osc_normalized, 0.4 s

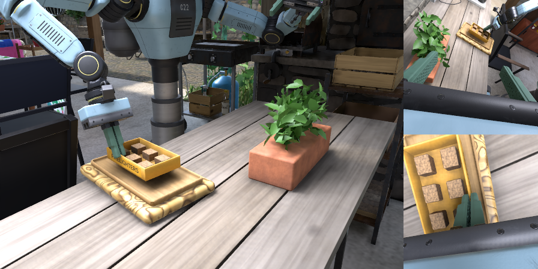R 305 -507 93, 41 -8 -91, -18 -98 0, 3. L 475 71 387, -7 -88 -47, -98 -3 21, 110. Camera 883 -957 409, -55 75 -36, 81 59 -1

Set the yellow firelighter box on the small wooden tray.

[0.007, 0.001, -0.044, -0.004, -0.002, 0.002, 0.99, 0.000, 0.000, 0.000, 0.000, 0.000, 0.000, -1.00]
